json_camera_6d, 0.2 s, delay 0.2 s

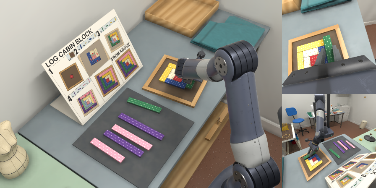R 233 -80 1444, 30 7 95, 90 32 -30, 26. Base. Camera 1083, -2 -66 -75
{"arm": {"position": [0.233, -0.080, 1.444], "rotation": [0.329, -0.944, -0.039, 0.896, 0.325, -0.304], "gripper": 0.026}, "base": [0.000, 0.000, 0.000]}

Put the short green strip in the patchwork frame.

{"arm": {"position": [0.233, -0.076, 1.449], "rotation": [0.334, -0.942, -0.033, 0.892, 0.327, -0.313], "gripper": 0.000}, "base": [0.000, 0.000, 0.000]}
